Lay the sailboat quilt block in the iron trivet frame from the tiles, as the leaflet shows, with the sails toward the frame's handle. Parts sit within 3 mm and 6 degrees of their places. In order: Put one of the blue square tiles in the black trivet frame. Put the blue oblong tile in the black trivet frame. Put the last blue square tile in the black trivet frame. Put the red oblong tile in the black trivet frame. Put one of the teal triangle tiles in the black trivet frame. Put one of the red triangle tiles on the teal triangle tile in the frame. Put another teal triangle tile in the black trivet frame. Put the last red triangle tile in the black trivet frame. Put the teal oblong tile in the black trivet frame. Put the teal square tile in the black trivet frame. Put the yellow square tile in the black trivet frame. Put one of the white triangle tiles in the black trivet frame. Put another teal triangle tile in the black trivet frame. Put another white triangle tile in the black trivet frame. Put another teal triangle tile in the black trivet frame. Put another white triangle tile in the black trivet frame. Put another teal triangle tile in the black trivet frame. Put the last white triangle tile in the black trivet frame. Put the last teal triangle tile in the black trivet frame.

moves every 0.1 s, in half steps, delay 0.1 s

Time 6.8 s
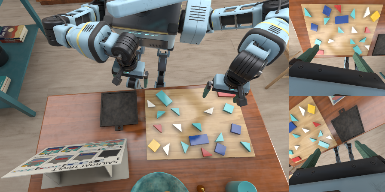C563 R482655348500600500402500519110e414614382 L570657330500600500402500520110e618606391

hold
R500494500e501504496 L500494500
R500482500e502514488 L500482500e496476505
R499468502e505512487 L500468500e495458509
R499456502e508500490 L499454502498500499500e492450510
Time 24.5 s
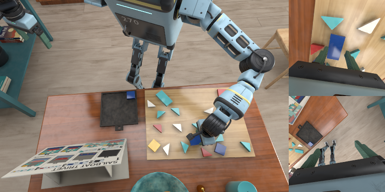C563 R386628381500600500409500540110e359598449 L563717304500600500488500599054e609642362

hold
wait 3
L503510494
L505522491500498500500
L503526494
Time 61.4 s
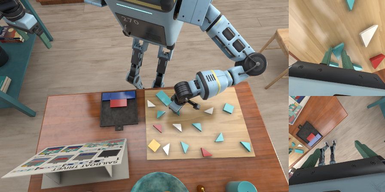C563 R386628381500600500409500540110e359598449 L539722344500600500432500427031e610652367

hold
L500500500500500500495
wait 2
L498484500
L492466501
L471454507
L448450512
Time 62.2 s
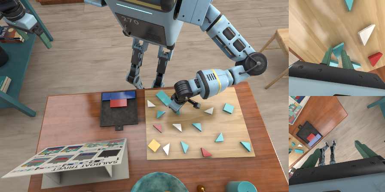C563 R387628381500600500409500540110e359598449 L538719344500600500432500427030e610651367

L427460518500498500500
L409476522e424544461
L403490523e410548461
L401498523498498500500e403548467
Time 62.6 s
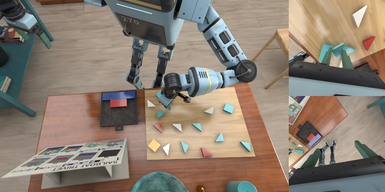C563 R387628381500600500409500540110e359598449 L523710348500600500432500426030e598658360

L401500525
L401498525
L403500525500498502500
L405502523
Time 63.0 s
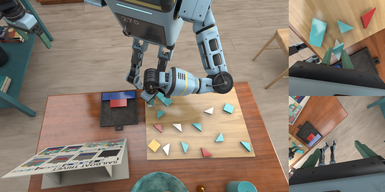C563 R387628381500600500409500540110e359598449 L501710354501600500433500426030e576668354

L413508520500498500500
L426514518e426510500
L446522514
L465528508
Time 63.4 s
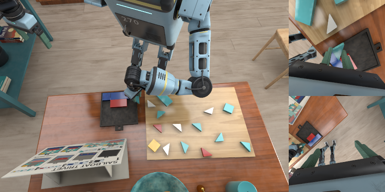C563 R386628381500600500409500540110e359598449 L481712358501600500434500425030e556672353

L485528504500498502500
L496520502
L500510500
hold
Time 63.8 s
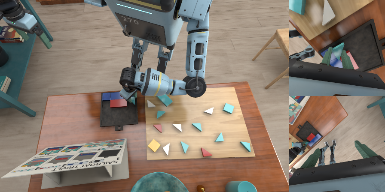C563 R387628381500600500409500540110e359598449 L477717359500600500435500424030e552675355

hold
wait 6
L500502500
L500504500
L500508502
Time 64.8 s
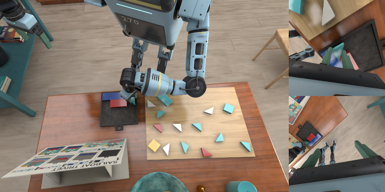C563 R386628381500600500409500540110e359598449 L477718359500600500435500424030e552675355

L500510502
L500510500
L502508500
L502508500
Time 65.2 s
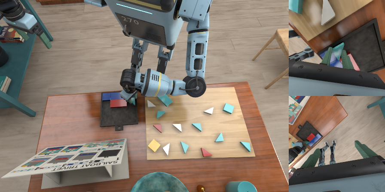C563 R386628381500600500409500540110e359598449 L477720359500600500435500424030e553675356

L502508500
hold
L500502502
hold
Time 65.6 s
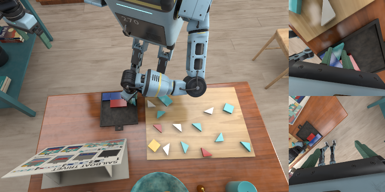C563 R386628381500600500409500540110e359598449 L477721360500600500435500424030e553676356

hold
L500500500
hold
L500500500500500500512
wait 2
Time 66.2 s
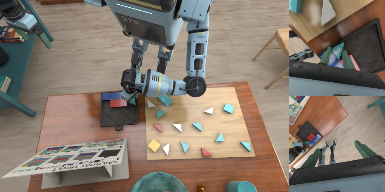C563 R386628381500600500409500540110e359598449 L477721360500600500435500424042e553676356

hold
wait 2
L504482496
L511462491
L529452475
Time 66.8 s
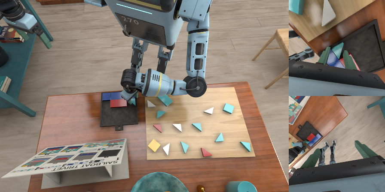C563 R386628381500600500409500540110e359598449 L478719359500600499435499424042e553676356

L551454458e547468477
L569468443e569466480
L580486437e580470491
L584496433502498498500e581470499
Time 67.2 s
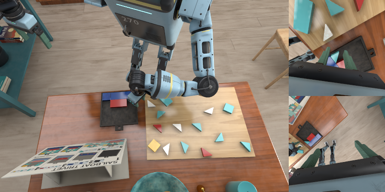C563 R386628381500600500409500540110e359598449 L490710349500600499435499424042e563670352

L582498431
L582500431500498500500
L584502433
L584502433500498500500
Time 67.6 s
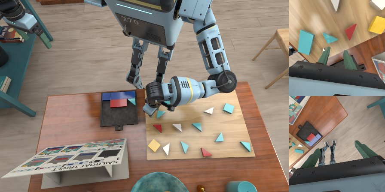C563 R386628381500600500409500540110e359598449 L508710334500600500436500423042e581663353

L582500433
L582500433500498500500
L584500433e543466509
L584500433500498498500e535468508
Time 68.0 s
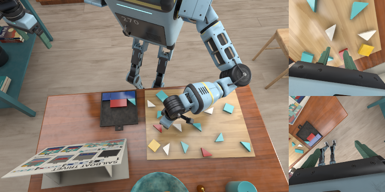C563 R386628381500600500409500540110e359598449 L527710319500600500437500423042e593657356

L584500433e527474507
L582500433500498500500
L582500433500498500500
L582500433500498500500
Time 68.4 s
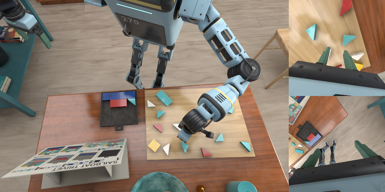C563 R386628381500600500409500540110e359598449 L546710304500600500438500422042e600651357

L580502435500498500500
L573506440
L564512447
L549522461
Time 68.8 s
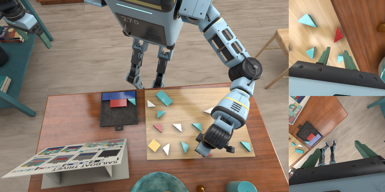C563 R387628381500600500409500540110e359598449 L563711290500600501439500421042e600649357

L531528473
L516526486
L504520496
L500512500
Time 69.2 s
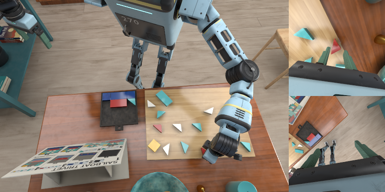C563 R386628381500600500409500540110e359598449 L569716285500600500439500421042e597650355

L500504500
hold
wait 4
L502510502
L502520502
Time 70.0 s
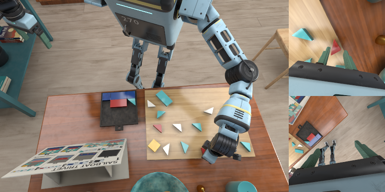C563 R386628381500600500409500540110e359598449 L569717285500600500439500421042e597651355

L500522502
L500518500
L500512500
L500508500
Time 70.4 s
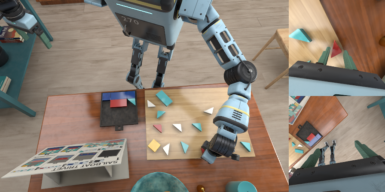C563 R386628381500600500409500540110e359598449 L569722285500600500439500421042e596653356

hold
hold
hold
L500500500500500500484
hold
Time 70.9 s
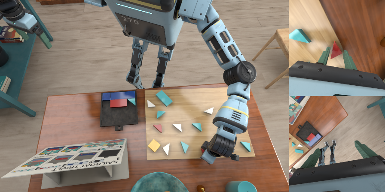C563 R386628381500600500409500540110e359598449 L570723285500600500439500421042e596653356

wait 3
L500500500500500500495
hold
hold
L498482502
L491464505e514480500
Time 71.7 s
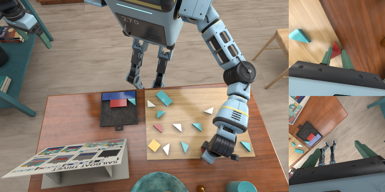C563 R386628381500600500409500540110e359598449 L570723285500600500439500421030e596653356

L474450519
L452446533
L432460547500502500500
L417478557
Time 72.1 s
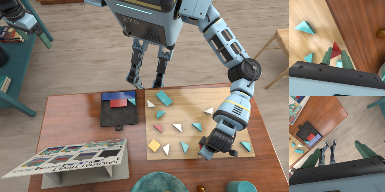C563 R387628381500600500409500540110e359598449 L564713289500600500439500421030e600649356

L412492562
L410498562
L410500562e479514492
L412500562500502500500
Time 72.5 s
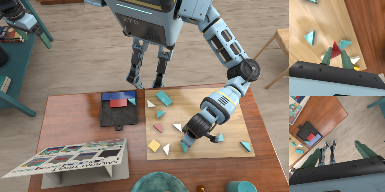C563 R387628381500600500409500540110e359598449 L544710303500600500438500422030e599651357

L411500560
L410502562500502500500
L410500562500502502500
L410500562502502502500
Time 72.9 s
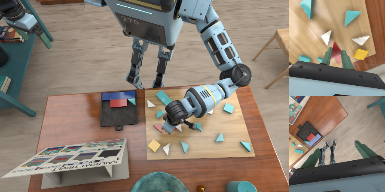C563 R387628381500600500409500540110e359598449 L525710317500600499437500422030e591656354

L412500562502502500500e441524485
L413500560500502500500
L411498560
L410500562500502500500
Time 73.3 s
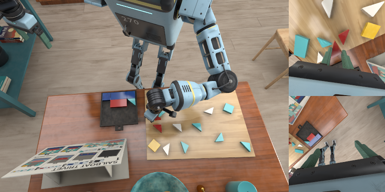C563 R387628381500600500409500540110e359598449 L505710330500600500436500423030e578662351

L410500562500504500500
L413502560e420520499
L419506557e423516501
L430510548
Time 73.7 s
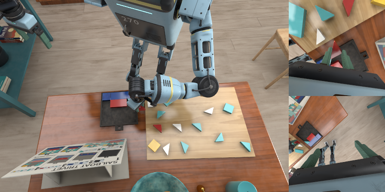C563 R386628381500600500409500540110e359598449 L485710344500600500434500424030e560668351

L447520538
L465528526
L480528514
L494522503
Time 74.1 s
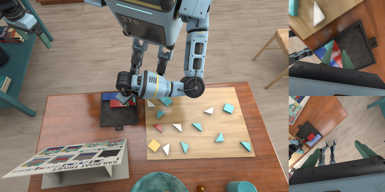C563 R386628381500600500409500540110e359598449 L473715353500600500435500424030e548672353

L500512500
hold
hold
hold
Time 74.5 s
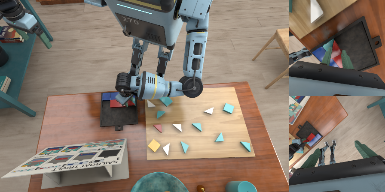C563 R386628381500600500409500540110e359598449 L472718353500600500435500424030e548673354

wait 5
L500502500498500500500
L500506500
L500510500
L500510500
L500510500
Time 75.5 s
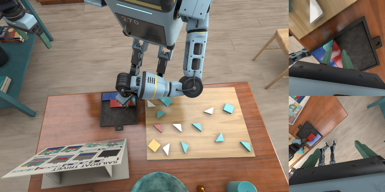C563 R386628381500600500409500540110e359598449 L472719353500600500435500424030e548673354

L500510502
L500508504
L498506504
hold
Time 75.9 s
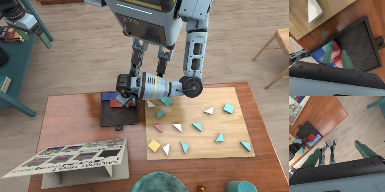C563 R386628381500600500409500540110e359598449 L472721354500600500435500424030e548674355

L500502500
hold
hold
hold
L500500500500498500512
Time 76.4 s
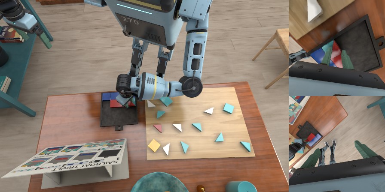C563 R386628381500600500409500540110e359598449 L472722354500600500435499424030e548675355

hold
hold
hold
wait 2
L502488500500502500500
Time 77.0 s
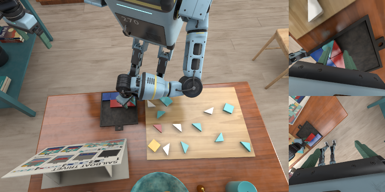C563 R386628381500600500409500540110e359598449 L472722354500600500435499424042e548675355

L504476500500506500500
L506474497500514500500
L511474495500524500500e508478483
L517474494500532498500
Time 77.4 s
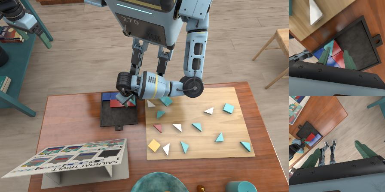C563 R386628381500600500409500540110e359598449 L473717354500600499429499429042e549673354

L523476493500536498500
L531480490500536500500
L536484488500536500500
L538488486500536500500
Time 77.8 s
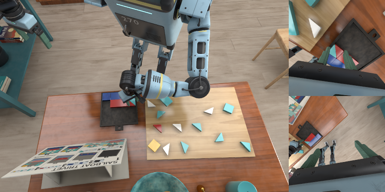C563 R386628381500600500409500540110e359598449 L479712352500600499413499451042e554668350

L540490486502536500500
L542494487502536498500
L542498487500534498500
L542500487500534500500
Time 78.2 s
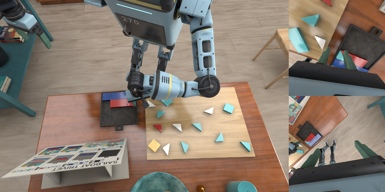C563 R386628381500600500409500540110e359598449 L488710349500600499403500477042e563664348

L540500484500536500500
L540500484500536500500e541474497
L542500487500534498500
L542500487500536498500
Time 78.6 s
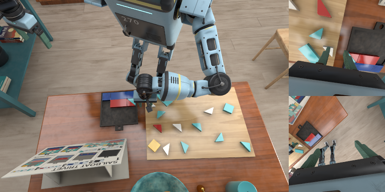C563 R386628381500600500409500540110e359598449 L497710345499600499400500504042e572660348

L540502486500536500500
L538504486502534500500
L536504488502536498500
L533504490500536498500
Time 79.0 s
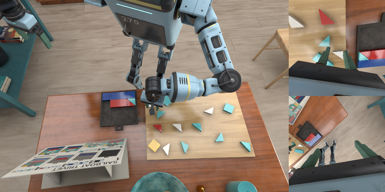C563 R387628381500600500409500540110e359598449 L505711343499600500405500532042e581656349

L529506491500536500500
L527508491500536500500
L523510491500534500500
L519512494500534500500
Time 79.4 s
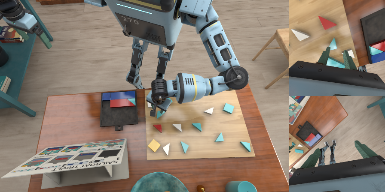C563 R387628381500600500409500540110e359598449 L512712341500600500418500557042e587653350

L517514496500534498500
L510514497500530500500
L504514496500524500500
L502514498500514500500
